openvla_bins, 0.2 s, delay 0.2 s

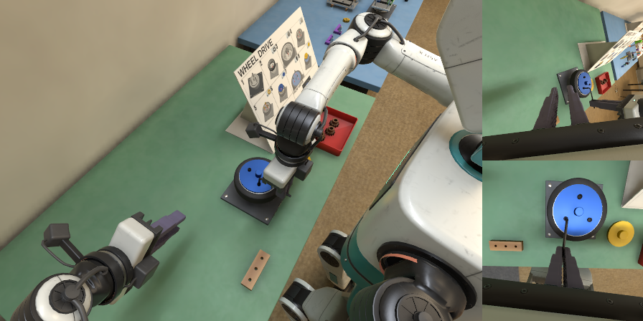R 103 77 680, 3 54 84, 60 -68 42, 4. L -132 124 542, 28 -16 95, 48 -83 -28, 20. Base. Camera 730, 0 -57 -82

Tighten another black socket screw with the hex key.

128 128 128 128 128 128 0 128 128 128 128 128 128 39 128 128 128
